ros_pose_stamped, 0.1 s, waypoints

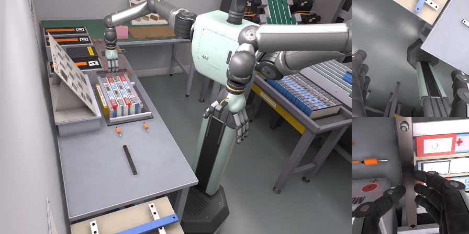R 145 -727 148, 2 5 -100, 41 91 6, 11, tips 0 -16 144, 23 13 146, 0 13 147, -23 13 147. L 423 245 467, 0 0 -100, 0 -100 0, 126, tips 0 76 145, 23 -74 147, 0 -74 147, -23 -74 147. Base. Camera 1107 531 1039, -64 -46 -62, -66 75 12
right_pose: {position: {x: 0.1446, y: -0.7274, z: 0.1483}, orientation: {x: 0.212, y: 0.977, z: 0.028, w: 0.006}}
right_gripper: {position: 0.0115}
right_thumb: {thumb_x: 0.0000, thumb_y: -0.0161, thumb_z: 0.1441}
right_index: {index_x: 0.0230, index_y: 0.0134, index_z: 0.1462}
right_middle: {middle_x: 0.0000, middle_y: 0.0131, middle_z: 0.1465}
right_ring: {ring_x: -0.0230, ring_y: 0.0129, ring_z: 0.1465}
left_pose: {position: {x: 0.4231, y: 0.2447, z: 0.4667}, orientation: {x: -1.000, y: 0.000, z: 0.001, w: 0.001}}
left_gripper: {position: 0.1261}
left_thumb: {thumb_x: 0.0000, thumb_y: 0.0757, thumb_z: 0.1449}
left_index: {index_x: 0.0230, index_y: -0.0741, index_z: 0.1465}
left_middle: {middle_x: 0.0000, middle_y: -0.0741, middle_z: 0.1465}
left_ring: {ring_x: -0.0230, ring_y: -0.0741, ring_z: 0.1465}
base: {forward: 0.0000, left: 0.0000, turn_left: 0.000}

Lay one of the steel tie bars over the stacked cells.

right_pose: {position: {x: 0.1451, y: -0.7268, z: 0.1459}, orientation: {x: 0.208, y: 0.978, z: 0.026, w: 0.003}}
right_gripper: {position: 0.0002}
right_thumb: {thumb_x: 0.0000, thumb_y: 0.0150, thumb_z: 0.1261}
right_index: {index_x: 0.0230, index_y: -0.0048, index_z: 0.1387}
right_middle: {middle_x: 0.0000, middle_y: -0.0059, middle_z: 0.1376}
right_ring: {ring_x: -0.0230, ring_y: -0.0054, ring_z: 0.1382}
left_pose: {position: {x: 0.4229, y: 0.2456, z: 0.4666}, orientation: {x: -1.000, y: 0.000, z: 0.001, w: 0.001}}
base: {forward: -0.0002, left: 0.0006, turn_left: 0.000}
